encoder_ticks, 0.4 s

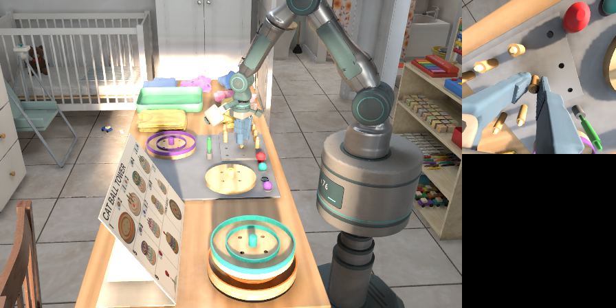R joints 47 33 118 -1 28 13, 357 -346 54, 0 -1 -100, 86 51 0, 16. Torso joints 170. Base. Camera 977 1077 823, -33 -82 -47, -93 37 1
2577,2429,3387,2041,2372,2201,16,170,0,0,2048

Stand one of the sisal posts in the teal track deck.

2489,2359,3412,2043,2421,2209,12,170,0,0,2048
